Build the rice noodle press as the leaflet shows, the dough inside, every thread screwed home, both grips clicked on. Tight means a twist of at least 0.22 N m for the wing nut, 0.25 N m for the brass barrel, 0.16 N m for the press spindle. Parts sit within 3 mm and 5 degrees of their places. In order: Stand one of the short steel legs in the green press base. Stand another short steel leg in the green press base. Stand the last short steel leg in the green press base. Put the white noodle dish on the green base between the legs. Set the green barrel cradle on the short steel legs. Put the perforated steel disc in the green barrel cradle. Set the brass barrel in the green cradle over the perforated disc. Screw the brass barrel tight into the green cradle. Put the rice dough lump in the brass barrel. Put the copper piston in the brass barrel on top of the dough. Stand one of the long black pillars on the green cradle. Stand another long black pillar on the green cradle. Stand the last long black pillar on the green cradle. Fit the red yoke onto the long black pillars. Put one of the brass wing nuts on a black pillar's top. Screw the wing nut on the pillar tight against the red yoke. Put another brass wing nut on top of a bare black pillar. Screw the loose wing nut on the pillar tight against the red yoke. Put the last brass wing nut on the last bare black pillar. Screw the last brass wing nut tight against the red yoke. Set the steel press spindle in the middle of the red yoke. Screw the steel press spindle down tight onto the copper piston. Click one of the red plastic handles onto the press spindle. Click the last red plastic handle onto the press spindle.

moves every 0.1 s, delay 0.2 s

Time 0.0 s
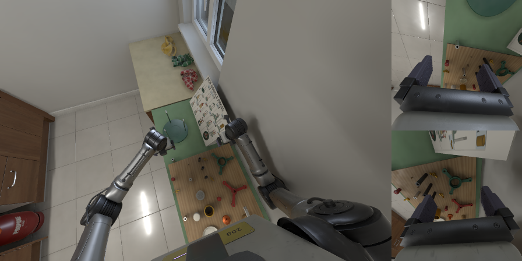C568 R544678307500600500594500534094e585658241 L456684295500600500594500535094e413642226 E480568

hold
R502501494502500501500 L495499495
R505503485504500501500 L488498487
R508506473507500502500 L478498475
R510509463510500504500 L471497467
R513510456511500505500 L465496462
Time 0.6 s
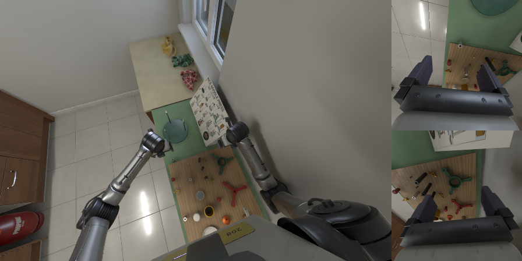C568 R545679303499600504594500534094e587658237 L453684292500600500594499535094e411642223 E480568

R515510454512500504500 L464495460
R515509454513500504500 L463495460
R514509454513500505500 L463495460
R514510453513500505500 L463495460
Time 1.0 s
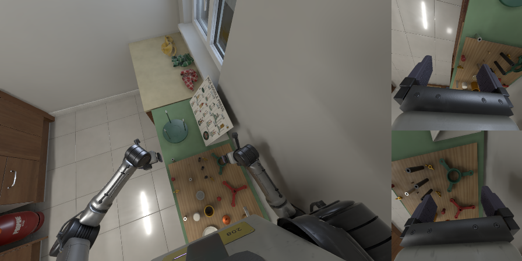C568 R551683285492597521594500534094e598653212 L438681276500600501594499534094e398639207 E480568

R514510453513500505500 L462495460
R514509455513500504500 L462495460
R513508458512500504500 L462495460
R511507464510500504500 L462495460e474456462
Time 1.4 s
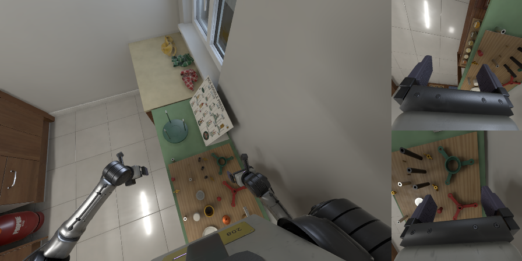C568 R557687264485591539594500534094e608636182 L422679258500600501594499535094e385629188 E480568

R509505471508500503500 L463495460e475450465
R506504479506500502500 L463495460
R504503486504500502500 L462495460
R502501493503500501500 L462495460
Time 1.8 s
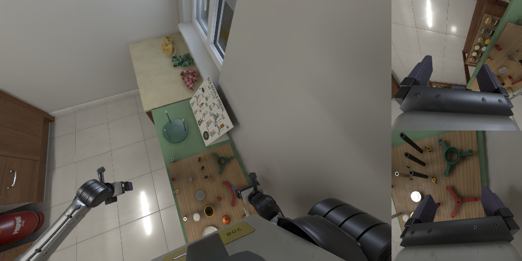C568 R562690250481584551594500534094e609618164 L406677241500600500594500535094e374611171 E480568

R501500497 L463494461
L462494460
L463495460
L464495461
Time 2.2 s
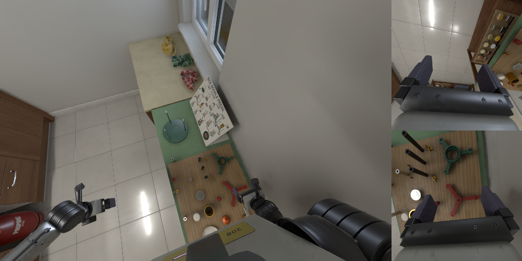C568 R563690247480582554594500534094e608614160 L390675223500600501594500534094e367584161 E480568

L466495463
L469495468
L475496474
L483497481
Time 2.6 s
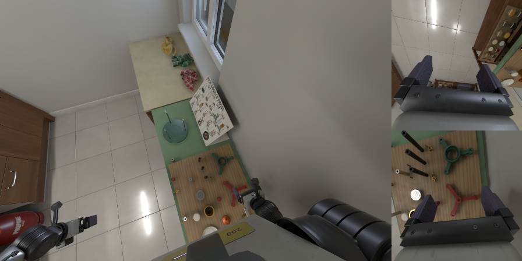C568 R563690247480582554594500534094e608614160 L374673207500600501594500535094e365560163 E480568

L488498486
L493499492
hold
hold
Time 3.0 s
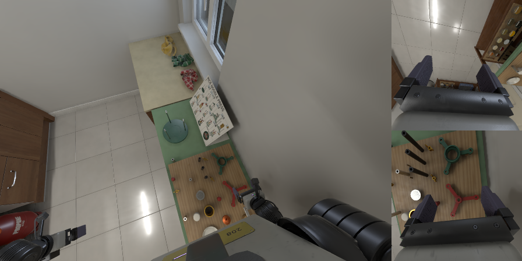C568 R563690247480582554594500534094e608614160 L367671199500600501594500535094e365551165 E480568

hold
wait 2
B500500495
B499500488
B498500479
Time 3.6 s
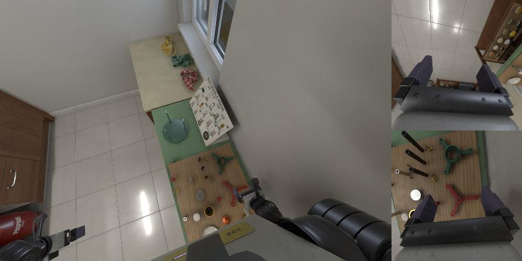C568 R563690247480582554594500534094e608614160 L367671199500600500594500535094e366551165 E480568

B497500471
B496500463
B495500455
B494499448
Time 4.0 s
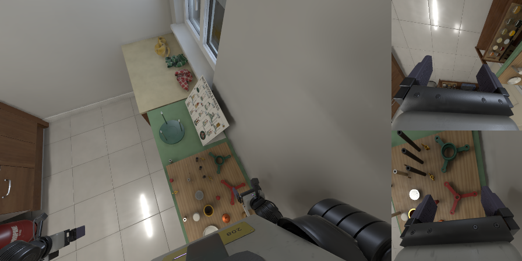C567 R566685247482582555595500531094e608609158 L369666205500600500595500532094e366546171 E480568

B493499442
B493499436
B492499431
B492498426
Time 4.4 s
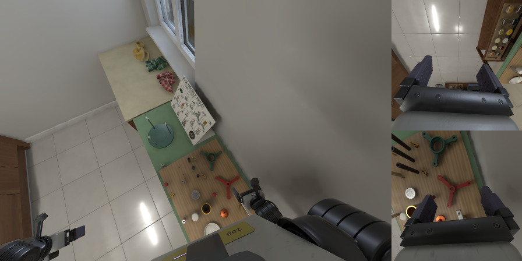C568 R567690244482582555595500531094e609614155 L370671202500600500595500532094e367550168 E480568

B491497423
B491496420
B491496418
B491496416
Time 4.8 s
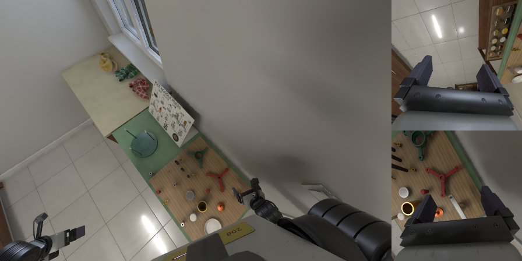C568 R564689242482582555595500531094e606613152 L367670201500600500595500531094e364550167 E480568

B491495416
B492494417
B493494419
B493494420
